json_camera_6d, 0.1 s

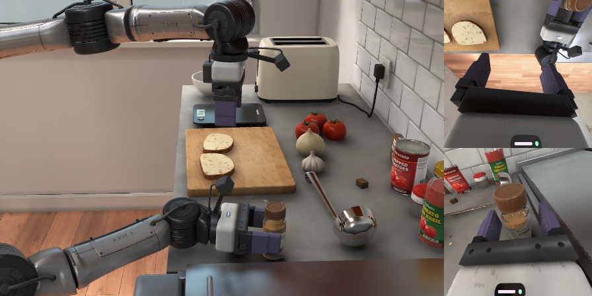R 97 154 1001, 99 8 -9, -11 41 -91, 70. L 13 -74 1051, 0 91 41, -13 41 -90, 94. Base. Camera 1516, 0 -91 -41
{"right": {"position": [0.097, 0.154, 1.001], "rotation": [0.033, -0.910, -0.413, -0.110, 0.408, -0.906], "gripper": 0.070}, "left": {"position": [0.013, -0.074, 1.051], "rotation": [0.991, 0.056, -0.119, -0.132, 0.407, -0.904], "gripper": 0.094}, "base": [0.000, 0.000, 0.000]}

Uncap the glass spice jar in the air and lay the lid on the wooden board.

{"right": {"position": [0.105, 0.155, 1.000], "rotation": [0.058, -0.904, -0.425, -0.205, 0.405, -0.891], "gripper": 0.070}, "left": {"position": [0.013, -0.074, 1.051], "rotation": [0.991, 0.056, -0.119, -0.132, 0.406, -0.904], "gripper": 0.094}, "base": [0.000, 0.000, 0.000]}
